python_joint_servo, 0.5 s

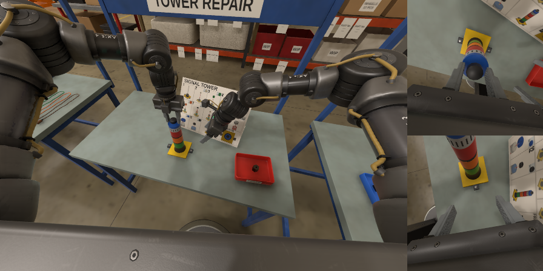R joints 98 17 -108 103 -43 -1 99, 521 15 189, 11 49 -87, 98 -21 0, 80. L joints 110 18 -113 93 -73 18 157, 553 159 236, 0 0 -100, -13 -99 0, 41. Torso joints 776. Base. Camera 126 3 666, 62 3 -78, 5 -100 0
right.servo_j([1.708, 0.297, -1.885, 1.800, -0.757, -0.012, 1.720])
right.gripper.move(0.080)
left.servo_j([1.917, 0.318, -1.968, 1.630, -1.269, 0.309, 2.733])
left.gripper.move(0.041)
torso.move(0.776)
base.move(0.000, 0.000, 0.000)

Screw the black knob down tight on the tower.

left.servo_j([1.904, 0.320, -1.946, 1.624, -1.291, 0.300, 2.903])
left.gripper.move(0.001)
